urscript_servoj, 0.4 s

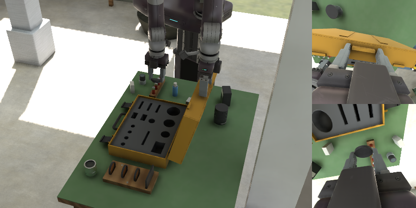R joints -50 46 28 90 -1 16 32, 306 105 137, 0 -1 -100, 33 -94 1, 44. L joints 34 45 -13 110 0 38 77, 410 425 302, 0 0 -100, 93 37 0, 69. Torso joints 978. Base. Camera 1405 1031 1177, -59 -50 -64, -65 76 0
servoj([-0.8756, 0.7982, 0.4954, 1.5761, -0.0129, 0.2777, 0.5518]) # right
rq_move(135) # right
servoj([0.5933, 0.7838, -0.2208, 1.9197, 0.0043, 0.6587, 1.3526]) # left
rq_move(68) # left
set_torso([0.978])
set_base([0.000, 0.000, 0.0000])

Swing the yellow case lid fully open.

servoj([-0.8754, 0.7971, 0.4963, 1.5774, -0.0128, 0.2763, 0.5515]) # right
rq_move(154) # right
servoj([0.5709, 0.7427, -0.2314, 1.9279, 0.0040, 0.7021, 1.3622]) # left
rq_move(67) # left
